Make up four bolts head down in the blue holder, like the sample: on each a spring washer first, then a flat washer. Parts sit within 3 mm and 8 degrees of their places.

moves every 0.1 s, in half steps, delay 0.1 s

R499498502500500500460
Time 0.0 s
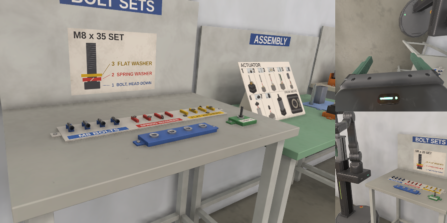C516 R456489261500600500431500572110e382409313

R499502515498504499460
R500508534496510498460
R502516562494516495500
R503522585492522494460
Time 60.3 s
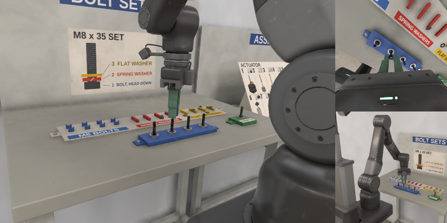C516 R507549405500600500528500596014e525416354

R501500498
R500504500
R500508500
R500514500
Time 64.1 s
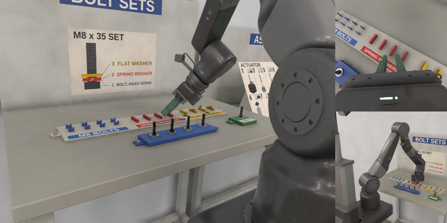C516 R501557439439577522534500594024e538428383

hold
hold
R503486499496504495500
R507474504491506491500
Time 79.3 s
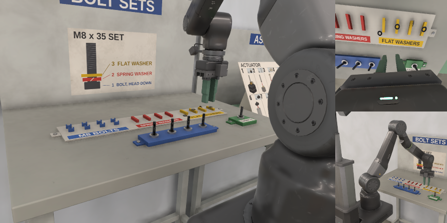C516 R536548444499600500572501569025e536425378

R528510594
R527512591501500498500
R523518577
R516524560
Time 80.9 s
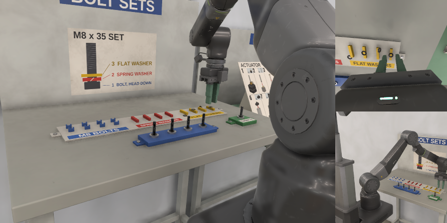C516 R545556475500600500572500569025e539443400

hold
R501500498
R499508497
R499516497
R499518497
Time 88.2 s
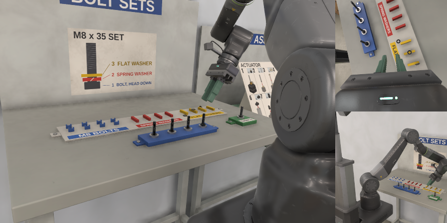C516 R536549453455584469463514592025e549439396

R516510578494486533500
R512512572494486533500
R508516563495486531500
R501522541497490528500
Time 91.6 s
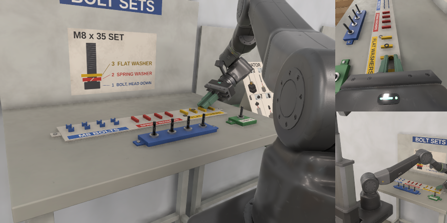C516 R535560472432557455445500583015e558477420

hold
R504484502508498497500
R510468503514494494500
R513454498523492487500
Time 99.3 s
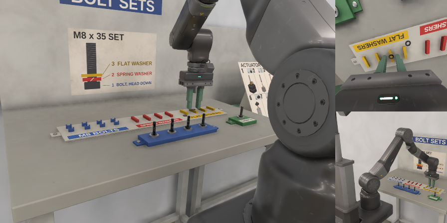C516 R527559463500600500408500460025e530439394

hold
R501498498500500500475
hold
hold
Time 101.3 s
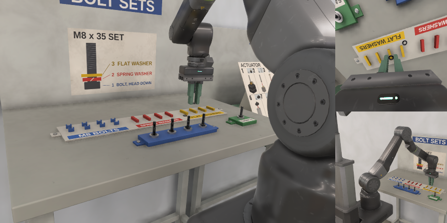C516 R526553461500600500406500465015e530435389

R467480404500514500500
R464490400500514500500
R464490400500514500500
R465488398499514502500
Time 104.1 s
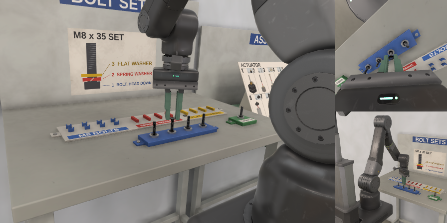C516 R507552405500600500400500494015e524417355

R501532498
R501528498
R501520498500500500510
R503508499500500500507
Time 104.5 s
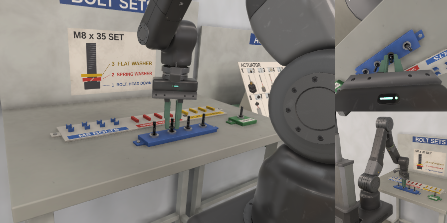C516 R506557405500600500400500494015e520419360

hold
hold
hold
hold
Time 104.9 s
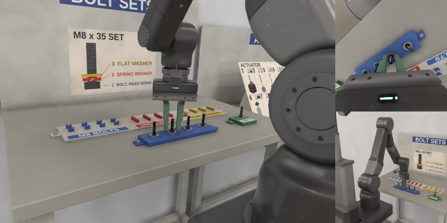C516 R507559406500600500400500494022e520420361

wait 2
R501478498500500500503
R501456503500502500500
R506440519500506500500
R514440543500510500500
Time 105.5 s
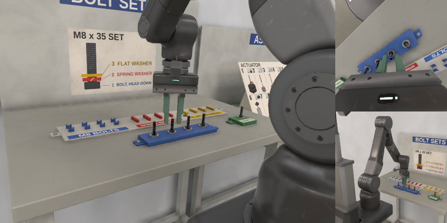C516 R507552406500600500400500495022e522418358

R521468572500510500500
R526500593500508500500
R529516601500508500500
R529516601500508500500
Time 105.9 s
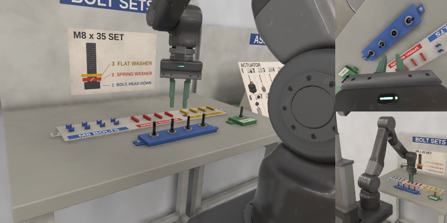C516 R511547423500600500400500502025e526419362

R530514599500508500500
R527518595502508501500
R523526577503506499500
R517534554501506498500
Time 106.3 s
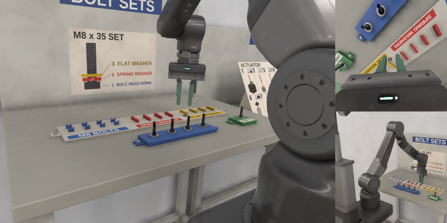C516 R517552445499600499400499508025e527427378

R508532529
R503524511502502501500
R502512501
hold
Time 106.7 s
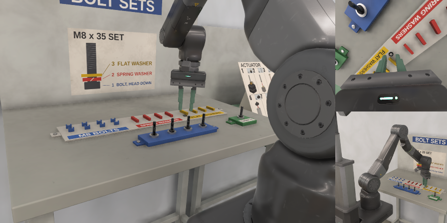C516 R519558451500600500401500511025e526433386

hold
hold
R499498497
hold
R497498496
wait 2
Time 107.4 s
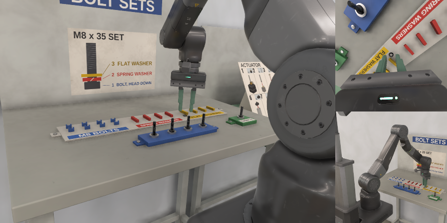C516 R519558451500600500401500511025e526433386

hold
R502508496
R502518496
R501520498
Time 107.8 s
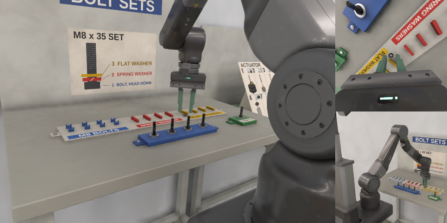C516 R519560450500600500401500511025e526434386

R499516497
R499508497
hold
R501500498500502500475
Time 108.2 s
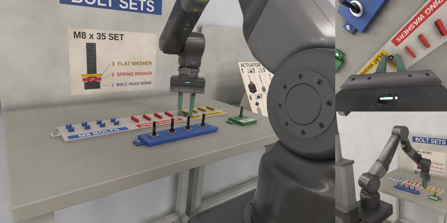C516 R519563450500600500401500511025e525435388

hold
R501500498500500500500
hold
hold
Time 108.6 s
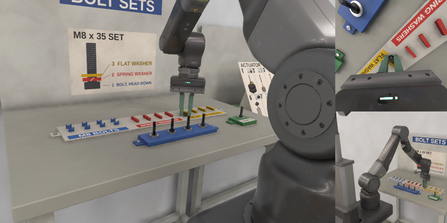C516 R519563450500600500401500511015e525436388

hold
R499480497
R498458495
R491438477
R480432456
R469450430
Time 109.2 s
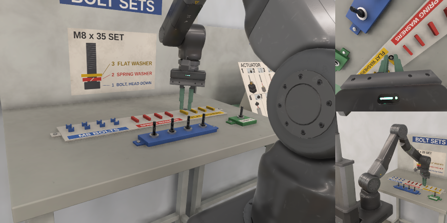C516 R519557450500600500401500511015e526431383

R460476412
R457488405
R458488404
R458488404
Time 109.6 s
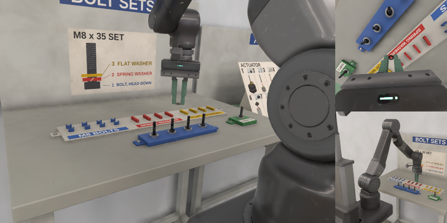C516 R510548431500600500401500511015e525422369

R457490405
R459490406
R461490410
R467500424
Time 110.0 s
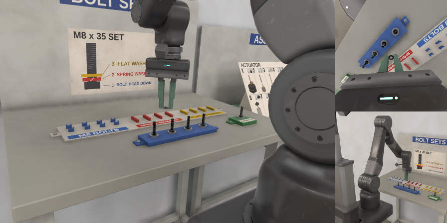C516 R501546411500600500401500511015e523416355

R475510444
R485518468
R494518486
R500512496
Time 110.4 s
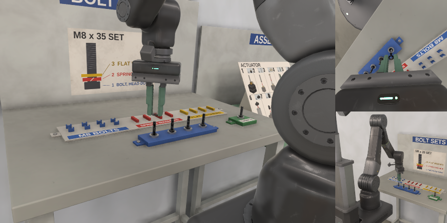C516 R495547398500600500401500511015e522415349

R501504498
hold
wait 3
R502500501
hold
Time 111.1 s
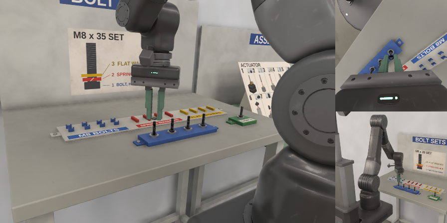C516 R495549397500600500401500511015e521416349

hold
hold
R503504499
R503508499
R503512499
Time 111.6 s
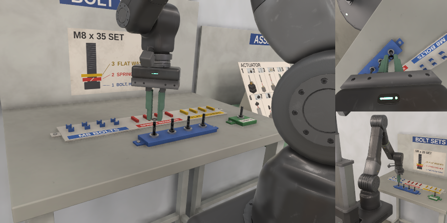C516 R495550398500600500401500511015e520416350

R501516498
R501526498
R501534498
R500530500
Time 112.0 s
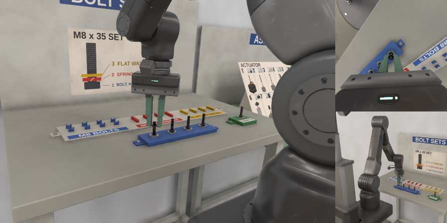C516 R495555398500600500401500511015e518417352

R500522500500500500510
R503510499500500500507
hold
hold
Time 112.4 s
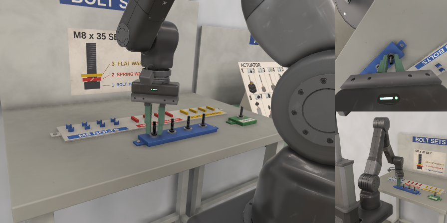C516 R495559398500600500401500511025e514420356

hold
hold
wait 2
R501478498
R501452498502500501518
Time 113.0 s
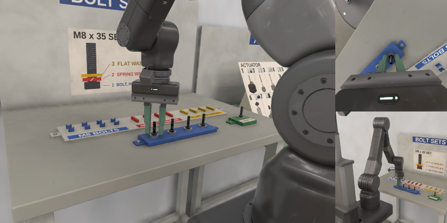C516 R495559398500600500401500511022e514420356

R506424492
R511404483500500500500
R520400470
R529408457
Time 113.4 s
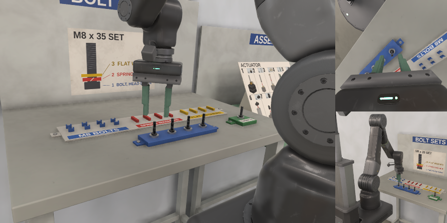C516 R496544396500600500401500511040e525413345

R532422456
R529438461
R518456473
R511474483
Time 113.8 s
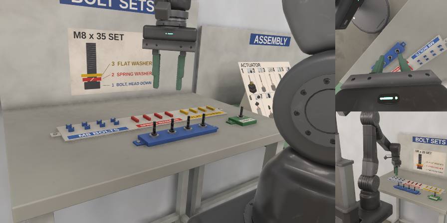C516 R503526387500600501401499511040e541408328

R504488493
hold
R500500500
hold
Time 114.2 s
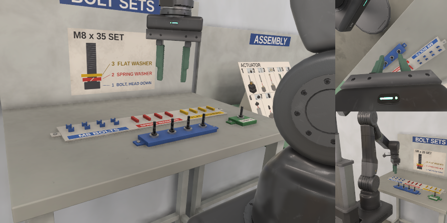C516 R504522385500600500401500511040e545407325

hold
hold
hold
hold
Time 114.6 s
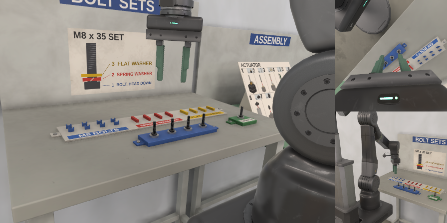C516 R504523385500600500401500511040e545407325

hold
hold
hold
hold
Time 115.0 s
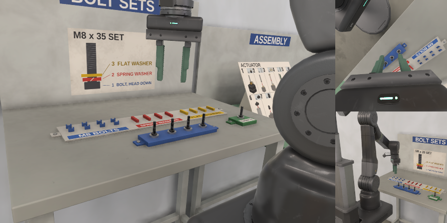C516 R504523385500600500401500511040e545407325

done
